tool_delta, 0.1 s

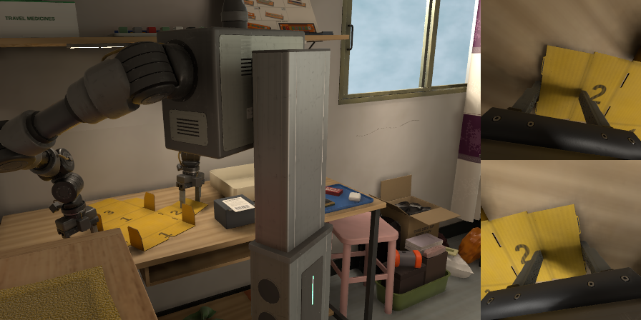R -215 576 1442, -7 99 -8, 62 10 78, 70. L -499 576 1088, 7 99 8, 62 -11 78, 70. Base. Camera 593, -1 27 96, 100 3 0

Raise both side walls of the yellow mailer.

R500489483504499500497 L500511483496500500497 B500500500
